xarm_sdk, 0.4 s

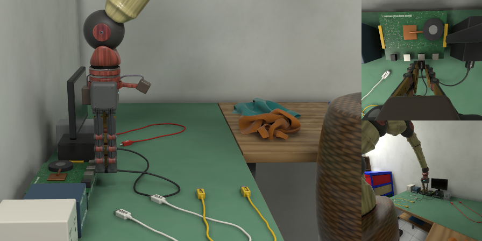R 489 446 63, 1 1 -100, 72 -69 0, 18. Base. Camera -336 1111 432, 65 -71 -26, -74 -68 0
arm.set_servo_cartesian([489.3, 445.8, 62.9, 180.0, -0.8, 46.2])
arm.set_gripper_position(119)
base.move(0.0, 0.0, 0.0)

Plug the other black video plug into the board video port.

arm.set_servo_cartesian([487.7, 444.3, 64.2, 180.0, -0.6, 46.1])
arm.set_gripper_position(191)
base.move(-0.2, -0.2, 0.0)
